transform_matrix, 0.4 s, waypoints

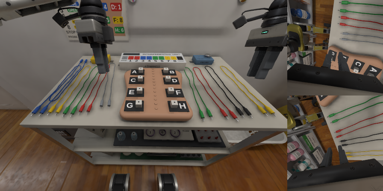R 384 -337 166, -37 1 -93, 92 -13 -37, 20. L 417 128 161, -39 -6 -92, 92 -7 -39, 20. Base. Head 0 46. Camera 121 0 344, 70 0 -72, 0 -100 0
right matrix: 0.128 0.920 -0.370 0.384 0.991 -0.135 0.008 -0.337 -0.043 -0.367 -0.929 0.166; gripper: 0.020
left matrix: 0.038 0.919 -0.393 0.417 0.996 -0.065 -0.057 0.128 -0.078 -0.389 -0.918 0.161; gripper: 0.020
base: 0.000 0.000 0.000
head: -0.001 0.801

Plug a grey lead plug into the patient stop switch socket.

right matrix: 0.516 0.717 -0.469 0.374 0.814 -0.581 0.006 -0.357 -0.269 -0.385 -0.883 0.134
left matrix: 0.420 0.763 -0.492 0.413 0.857 -0.512 -0.063 0.136 -0.300 -0.395 -0.868 0.131
